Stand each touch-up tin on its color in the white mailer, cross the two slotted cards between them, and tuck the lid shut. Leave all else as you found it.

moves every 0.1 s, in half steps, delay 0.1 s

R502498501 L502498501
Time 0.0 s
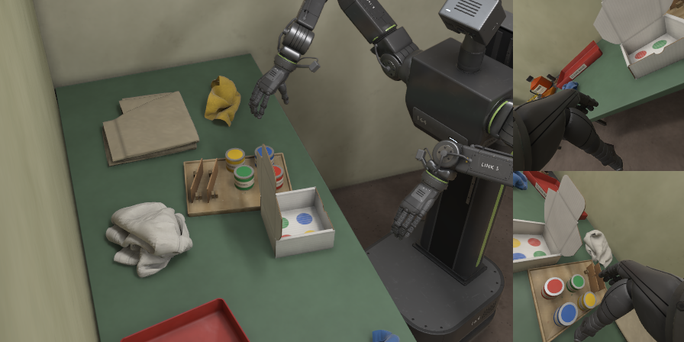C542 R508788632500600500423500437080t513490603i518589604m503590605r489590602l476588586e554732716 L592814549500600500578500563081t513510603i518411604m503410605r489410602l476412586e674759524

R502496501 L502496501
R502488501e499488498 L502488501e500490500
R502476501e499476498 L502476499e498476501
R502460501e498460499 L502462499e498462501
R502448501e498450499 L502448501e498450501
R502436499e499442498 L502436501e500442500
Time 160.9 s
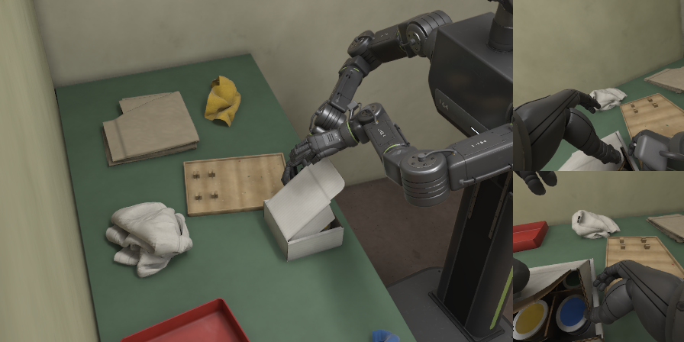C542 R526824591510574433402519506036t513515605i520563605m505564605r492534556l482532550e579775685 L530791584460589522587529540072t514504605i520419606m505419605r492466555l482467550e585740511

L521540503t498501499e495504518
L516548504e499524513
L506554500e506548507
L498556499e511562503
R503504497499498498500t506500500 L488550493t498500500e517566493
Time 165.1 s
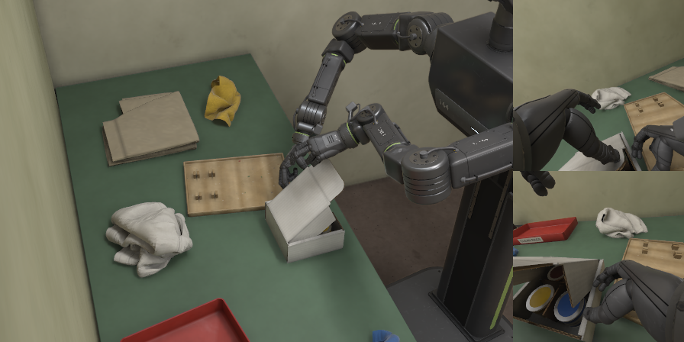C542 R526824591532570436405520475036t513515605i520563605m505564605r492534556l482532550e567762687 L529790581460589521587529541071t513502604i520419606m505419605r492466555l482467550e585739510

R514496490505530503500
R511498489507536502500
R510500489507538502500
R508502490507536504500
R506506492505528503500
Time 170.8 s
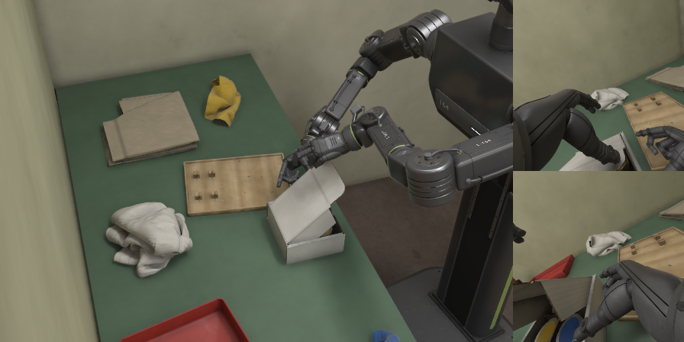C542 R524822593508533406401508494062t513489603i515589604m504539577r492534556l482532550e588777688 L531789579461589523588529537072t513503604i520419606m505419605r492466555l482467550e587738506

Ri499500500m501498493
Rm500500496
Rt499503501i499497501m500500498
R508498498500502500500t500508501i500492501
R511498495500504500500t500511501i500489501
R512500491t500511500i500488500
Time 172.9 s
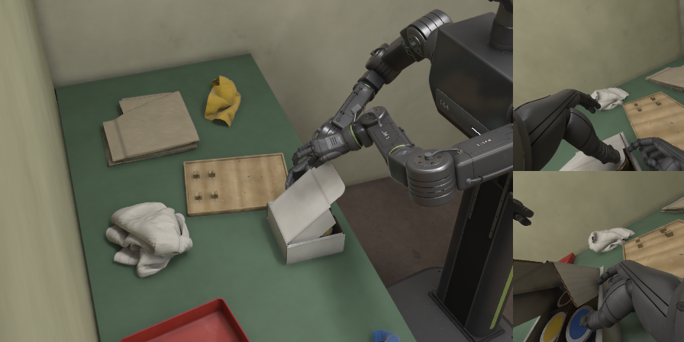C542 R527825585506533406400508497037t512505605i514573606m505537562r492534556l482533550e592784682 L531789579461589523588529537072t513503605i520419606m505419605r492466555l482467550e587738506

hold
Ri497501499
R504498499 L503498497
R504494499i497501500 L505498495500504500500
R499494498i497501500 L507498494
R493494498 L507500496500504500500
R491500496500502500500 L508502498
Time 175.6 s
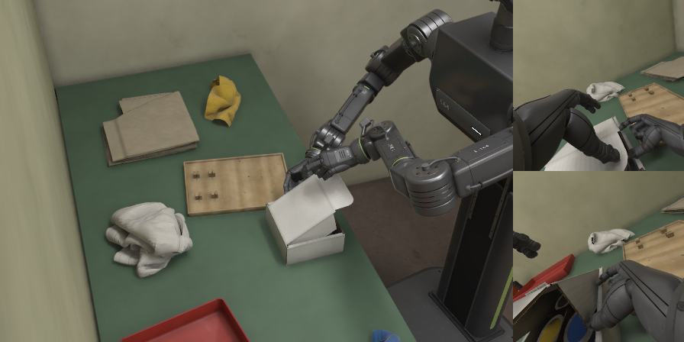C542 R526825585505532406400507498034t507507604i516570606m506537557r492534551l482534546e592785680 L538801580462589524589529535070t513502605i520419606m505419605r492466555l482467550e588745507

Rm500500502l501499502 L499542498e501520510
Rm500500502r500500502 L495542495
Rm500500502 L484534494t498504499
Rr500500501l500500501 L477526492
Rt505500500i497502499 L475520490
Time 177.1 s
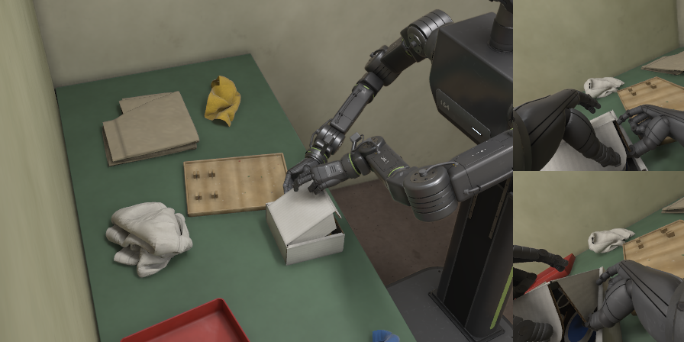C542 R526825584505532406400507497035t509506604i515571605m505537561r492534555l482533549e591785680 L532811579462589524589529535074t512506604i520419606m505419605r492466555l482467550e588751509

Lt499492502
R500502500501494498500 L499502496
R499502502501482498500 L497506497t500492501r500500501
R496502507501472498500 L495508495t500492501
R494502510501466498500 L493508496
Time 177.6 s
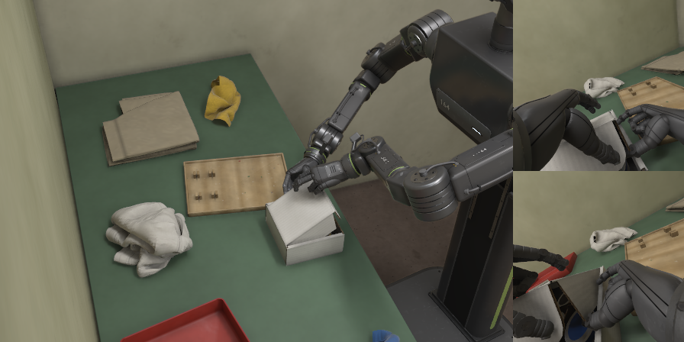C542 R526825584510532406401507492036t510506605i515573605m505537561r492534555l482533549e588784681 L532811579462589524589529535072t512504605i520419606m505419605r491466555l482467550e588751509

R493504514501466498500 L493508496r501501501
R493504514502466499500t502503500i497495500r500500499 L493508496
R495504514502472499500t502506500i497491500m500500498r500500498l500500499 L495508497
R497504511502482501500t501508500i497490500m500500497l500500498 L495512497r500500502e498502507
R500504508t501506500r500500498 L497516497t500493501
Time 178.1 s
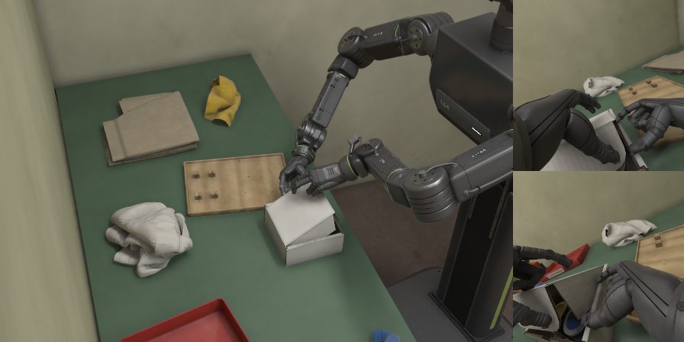C542 R525825586530532410405506471035t512508605i516575605m505537560r492534554l482533549e571772683 L531813578462589524589529535072t512503605i520419606m505419605r492467555l482467550e589752509

R503504505501496502500t501502500i497494500m500500497r500500498l501500498 L498518499t500492500
Rt500499500i497496500r500500498l500501498 L499516498
Rt500497500i497497500m500500499l500501499 L499514498500498500500t500493500
Ri497498500m500500501l500500501 Lr499501503
Rt500495500m500500502r500500501
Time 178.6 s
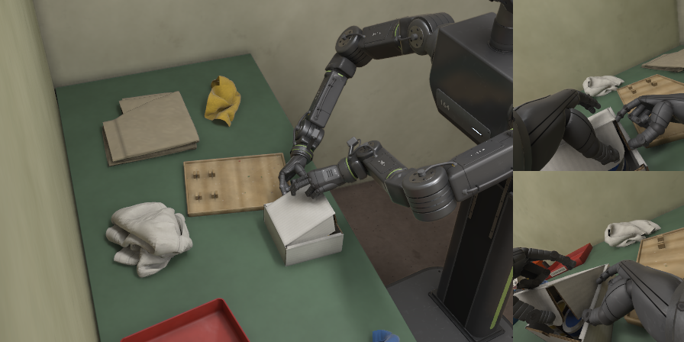C542 R525826587531532411405505468030t513512605i516573606m505537557r492534551l482534546e569770683 L531814578462589523589529535071t513502604i520419606m505419605r492466553l482467550e588752510

Rm500500502r500500502
Ri497499500m500500502l500500501 L501510496t500494501
Rm500500502r500500502l500500501
R501500504504494493500l500500501 L497506495503496503500r500501504
R499500504505488488500 L492502494503494503500t500495502
R497498505505484488500t500494500m500500501l500500501 Lr500501504
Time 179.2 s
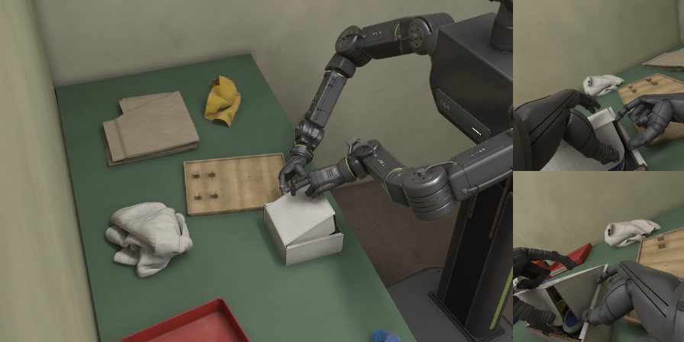C542 R525825587533533411406506467032t513511605i516574606m505537560r492534554l482533548e569770683 L530814578462590523589528536071t512502604i520419606m505419605r491466554l482467550e588752510

R496500507504482491500 L493502496r500501504
R497502505503486495500i497500499m500500502r500500502l500500501 L497504497501498502500t501493501r500501502
R501502504502492499500 L499506498
Ri496499499l501499501 L499506498
Lt501494500r500500499
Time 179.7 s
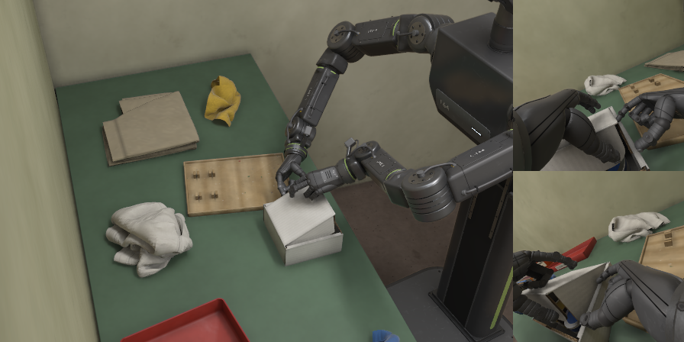C542 R524825588542532415409509459037t513506605i516575605m505537562r492534555l482533549e563766681 L530815578461589522588529538072t513503605i520419606m505419605r492467558l482467550e588753511

Ri495498500
Ri495498500
Ri494497500
Ri495498500
L502502499t500493501
Ri494497499 L504506501501498502500
L505512503r500500499e509524502
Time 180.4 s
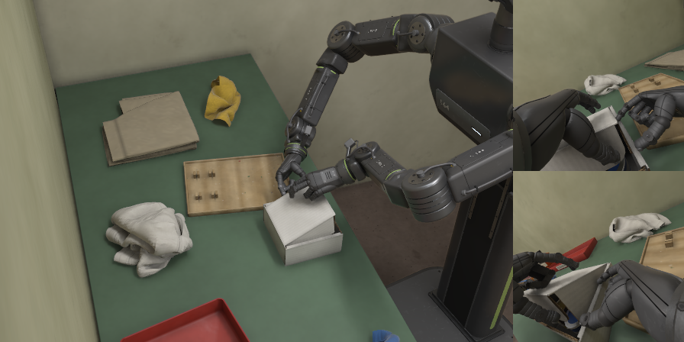C542 R524825588542532415409509459037t513505605i515574606m505537563r492534556l483532550e563766681 L529816578461589522588529538072t513503604i520419606m505419605r492467557l482467550e588753511

L507518504e513534503
Ri494497499 L514520505r500499499e515538502
Ri494497499 L522518506e511528501
L527516509
L525516508t501494501
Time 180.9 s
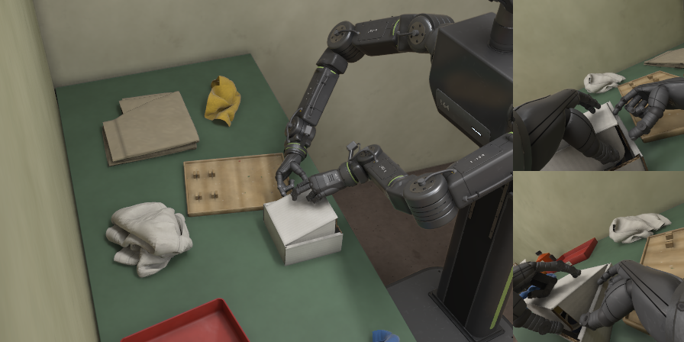C542 R524825587542532415409508459037t513505605i513573605m505537563r492534556l483532550e563766681 L532819579460589522588530538071t512502604i520419606m505419605r492466556l482467550e590758511

L518516505
Ri494498500 Lt501497501
Ri494499500 L506506500t500501500r500501499
Lt500504500
Ri494501499 Lt500505499
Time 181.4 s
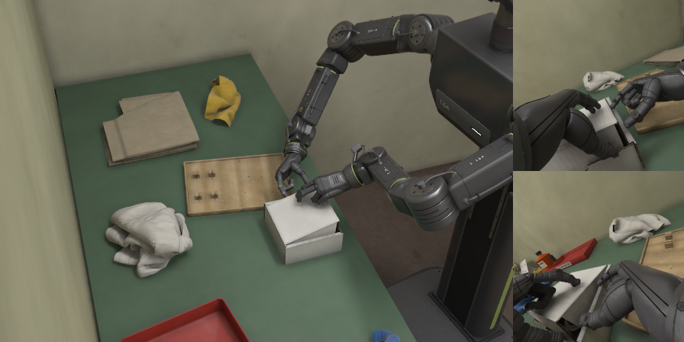C542 R524825588541532415409508459036t513506605i513571606m505537563r492534556l483532550e563766682 L534821580460589522587530538067t513498605i520419606m505419605r492466555l482467550e591761512

Lt500504499r500501500
Ri494502499 L504500501
R504506501 L509502502
R504504501 L514504505
Ri493503499 L513512503
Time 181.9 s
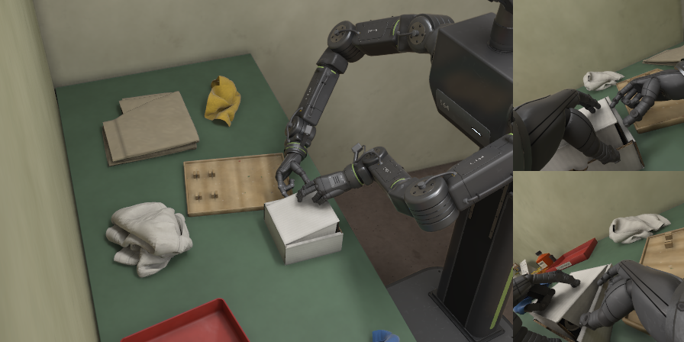C542 R524825588541532415409508459036t513506605i513572606m505537563r492534556l483532550e563766682 L535822580460589522587530539072t513503604i520419606m505418605r492467555l482467550e591761512

L509520502r500500501e511522503
L504526501e516528504
Ri494503499 L500528500m500503500e518532504
L499526498r500499500e518532504
Ri495504499 L499522498m500503500e517528502
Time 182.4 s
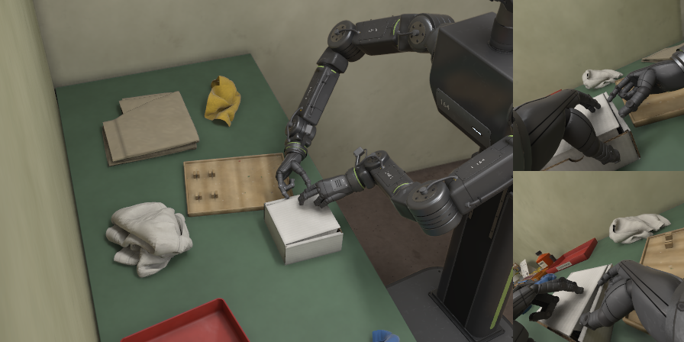C542 R524824588542532415409508459036t513506605i512572606m505537563r492534556l483532550e563765682 L536826581460589522587530538072t513503604i520419606m505417605r492467556l482467550e593765513

L499514498e513520501
hold
Ri495504498
Ri496505498
Lm499503501
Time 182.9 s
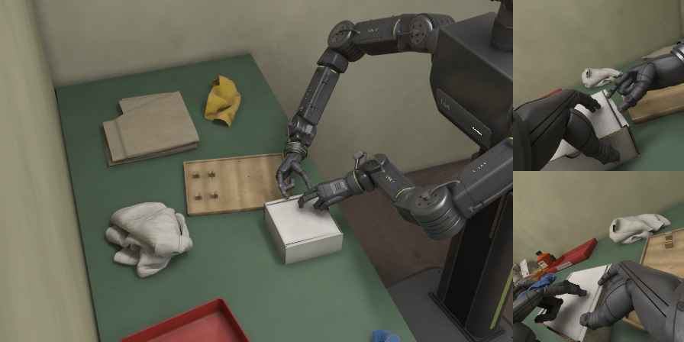C542 R524824588542532415409508459036t513506605i512573605m505537563r492534556l483532550e563765682 L536828581460589522587530539072t513503604i520419606m506418605r492466556l482467550e596769513

hold
R502494501 L501488498e504504493
R502476501 L504462491501500498500e511502478
R501454512i496505500 L514438469
R502430531i499503500 L532426433m500499500
R504418546i502497501 L547424405m500498500e534458396
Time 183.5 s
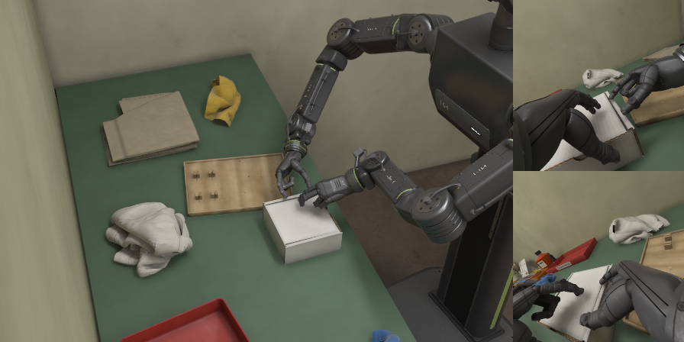C542 R524822588542533415409509459039t513506605i510577604m505537563r492534556l483532550e563763683 L536823579461589522588529539071t513503604i520419606m505420606r492466556l482467550e597769510

R505414559 L555426388e544448387
R505422557i502496501 L552432393e548446394
R503438549i501498500 L544444409e547452413
R503458534i501499500 L532460435
L519478462
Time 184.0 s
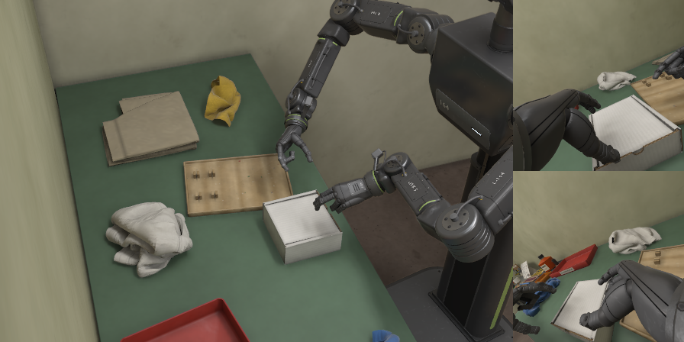C542 R524807598541533415409510459037t513505605i512574605m505537563r492534556l483532550e564747692 L545810560460589522587529539071t513503604i520419606m505419606r492466556l482467550e605760489

R502490508
L504496493
hold
hold
hold
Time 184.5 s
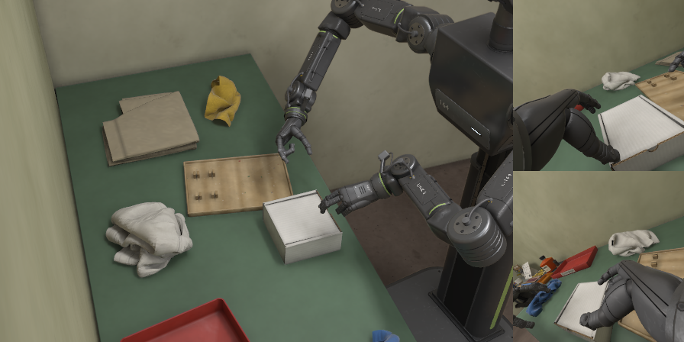C542 R524804601542533415409510459037t513506605i513573605m505537563r492534556l483532550e565744693 L547807555461589522588529539071t513503604i520419606m505419606r492466556l482467550e608757484

hold
hold
hold
hold
hold
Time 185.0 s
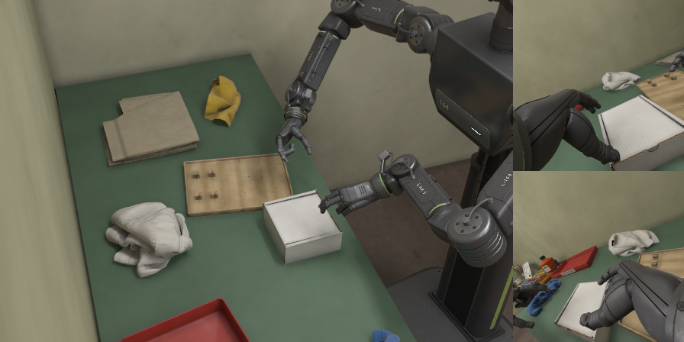C542 R524804601542533415409510459037t513506605i513573605m505537563r492534556l483532550e565744693 L547807555461589522588529539071t513503604i520419606m505419606r492466556l482467550e608757484

done
